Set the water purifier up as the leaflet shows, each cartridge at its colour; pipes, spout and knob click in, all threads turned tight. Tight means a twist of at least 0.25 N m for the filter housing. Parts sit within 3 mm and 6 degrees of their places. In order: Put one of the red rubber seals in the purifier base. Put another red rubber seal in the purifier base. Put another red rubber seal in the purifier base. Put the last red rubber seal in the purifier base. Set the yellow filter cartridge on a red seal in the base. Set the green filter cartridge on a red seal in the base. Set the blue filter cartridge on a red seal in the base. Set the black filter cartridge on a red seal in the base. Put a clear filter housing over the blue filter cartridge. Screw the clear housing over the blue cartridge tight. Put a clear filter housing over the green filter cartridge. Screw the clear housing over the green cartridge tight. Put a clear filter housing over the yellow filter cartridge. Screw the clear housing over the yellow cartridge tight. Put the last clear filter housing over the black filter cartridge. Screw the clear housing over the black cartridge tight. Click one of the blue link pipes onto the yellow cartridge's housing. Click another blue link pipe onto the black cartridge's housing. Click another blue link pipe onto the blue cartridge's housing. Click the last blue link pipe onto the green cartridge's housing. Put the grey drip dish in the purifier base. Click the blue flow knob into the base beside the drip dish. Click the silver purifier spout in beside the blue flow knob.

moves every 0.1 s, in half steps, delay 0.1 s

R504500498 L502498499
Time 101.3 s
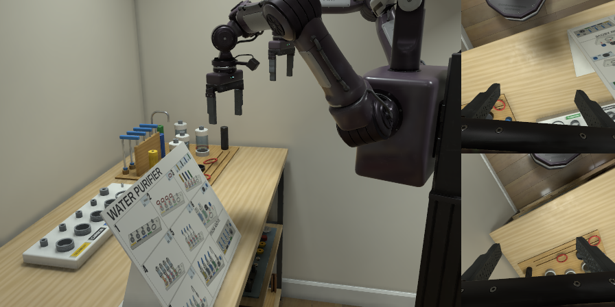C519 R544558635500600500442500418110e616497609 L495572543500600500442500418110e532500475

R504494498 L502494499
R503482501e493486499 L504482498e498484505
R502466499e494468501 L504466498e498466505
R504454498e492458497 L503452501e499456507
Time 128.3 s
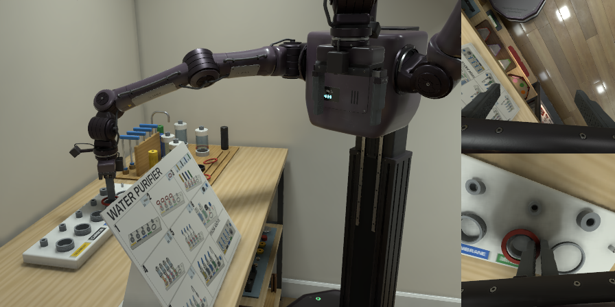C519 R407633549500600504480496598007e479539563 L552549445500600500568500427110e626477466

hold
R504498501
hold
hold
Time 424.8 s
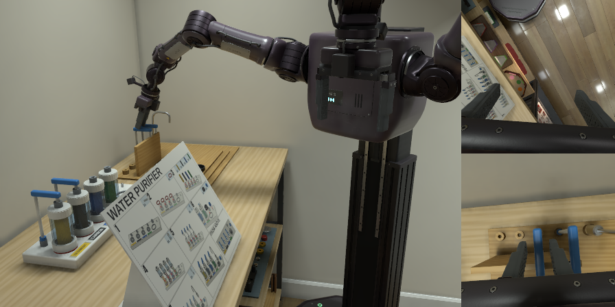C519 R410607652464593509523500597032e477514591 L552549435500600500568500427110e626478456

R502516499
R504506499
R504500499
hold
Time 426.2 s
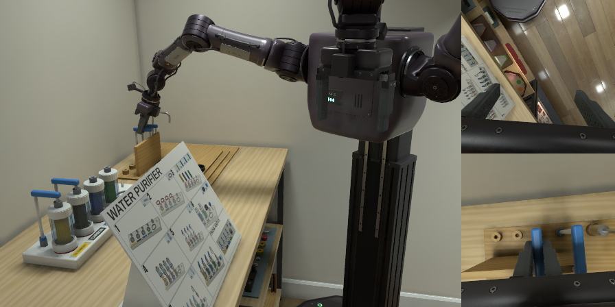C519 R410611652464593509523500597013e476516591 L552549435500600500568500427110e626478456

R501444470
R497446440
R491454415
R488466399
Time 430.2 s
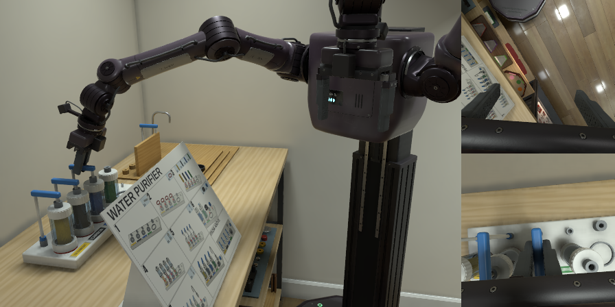C519 R394603526463593508522500598013e493517536 L552549435500600500568500427110e626477457

R502512501e492522500
R504508501e492516502
R504514501
R502518501
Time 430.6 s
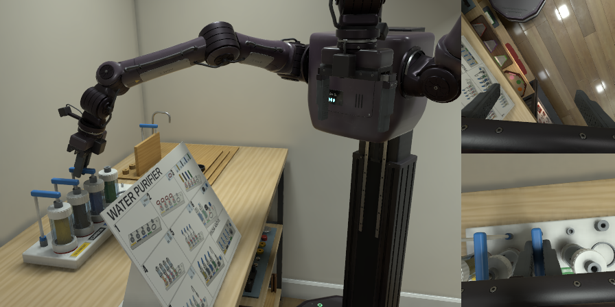C519 R393605526463592508522500598013e493520535 L553549435500600500568500427110e626477457

R502524501
R502528501
R504532501
R501502502
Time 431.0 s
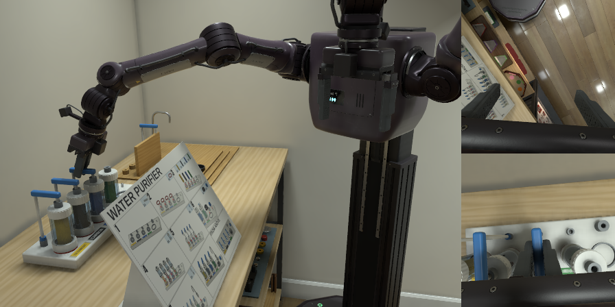C519 R394605526462592508522500598013e493521535 L553549435500600500568500427110e626477456

hold
R502502499
hold
hold
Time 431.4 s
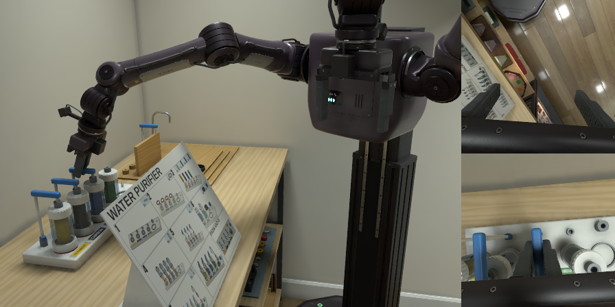C519 R393605526463592508522500598013e493520535 L552549435500600500568500427110e626478457

hold
R504498499
R504494499
hold
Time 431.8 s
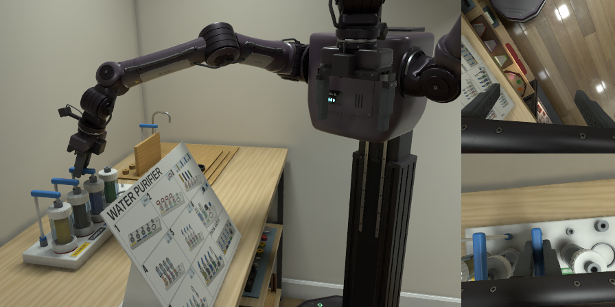C519 R393605526463592508522500598013e493520535 L552549435500600500568500427110e626477457

hold
hold
R504494499500500500519
hold
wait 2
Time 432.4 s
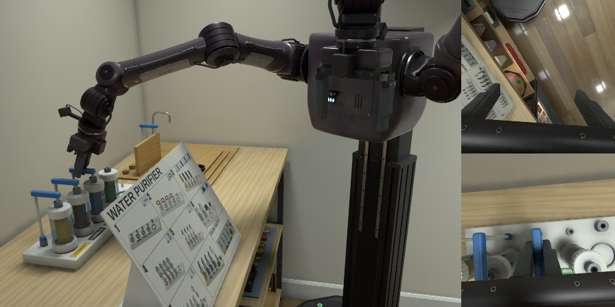C519 R393605526463592508522500598022e494520535 L552549435500600500568500427110e626477457

hold
hold
R503488503
R503468503
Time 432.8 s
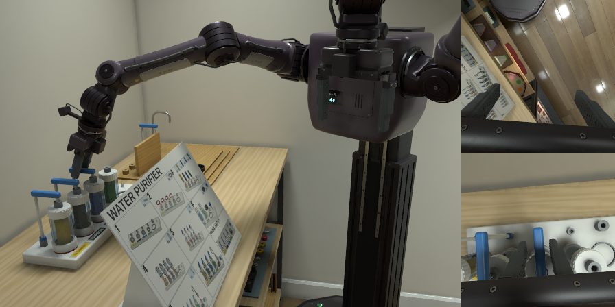C519 R393605526463593508522500598032e493520535 L552549435500600500568500427110e626477457

R505452511499500498500
R508446527
R512452553499502496500
R516464581498500494500
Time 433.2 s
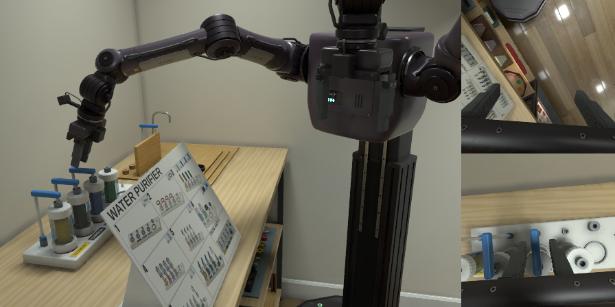C519 R394596529464593508522500597032e495514536 L552549435500600500568500427110e626477457

R518476599500500492500
R517484605499500490500
R517490605497500490500
R519494605498500492500
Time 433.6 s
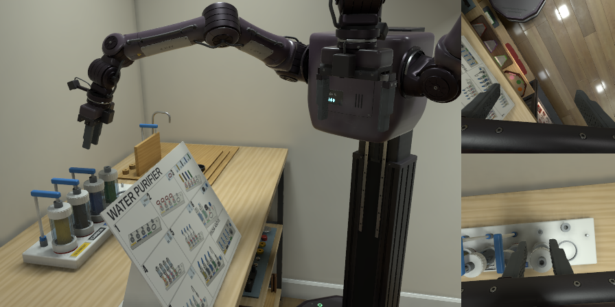C519 R397590549469595507522500597032e494508540 L552549435500600500568500427110e626477457

R519496605498500492500
R519496605498500492500
R519496605500500492500
R519498605500500492500
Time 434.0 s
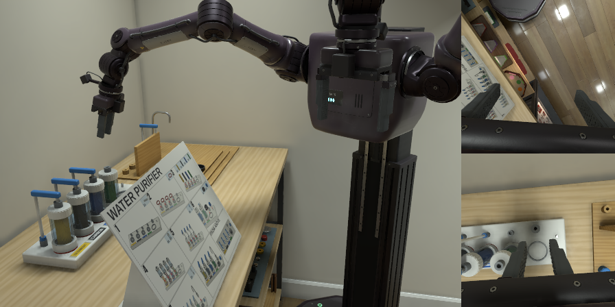C519 R401589575476597505522501597032e489505551 L552549435500600500568500427110e626477457

R519500605498502492500
R519500603498502492500
R519500603500500492500
R521500604500500492500
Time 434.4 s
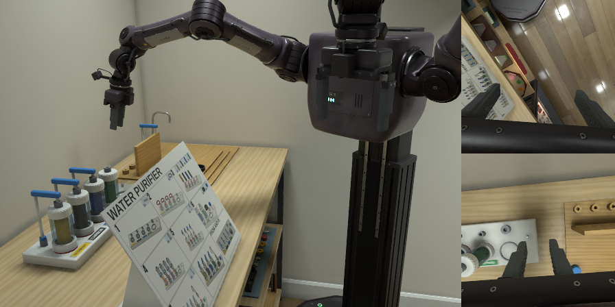C519 R404590595481598504523501597032e484505560 L552549435500600500568500427110e626477457

R521500604498500492500
R519502603498500492500
R519504605498500492500
R519504603498500492500
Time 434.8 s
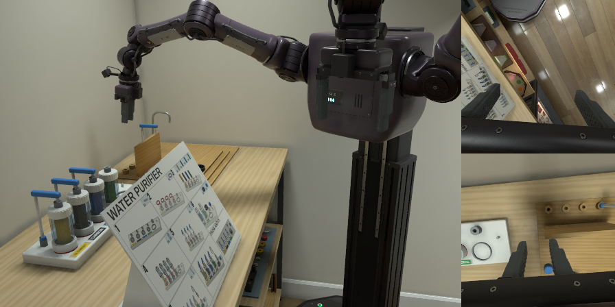C519 R408590621488599502523500597032e479507582 L552549435500600500568500427110e626478457

R521506602500500492500
R521508602500500492500
R520512600498500492500
R518518601498500494500
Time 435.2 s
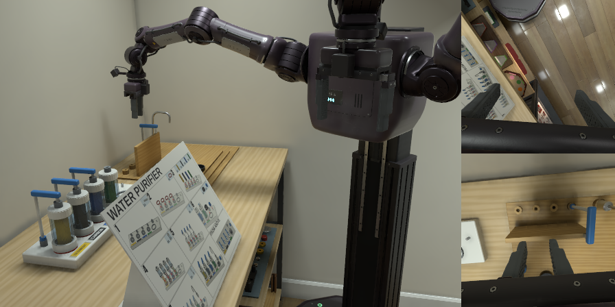C519 R412592641494600501522500597032e479511599 L552549435500600500568500427110e626478456

R517522591498500494500
R514526575498500494500
R511528551
R509526524
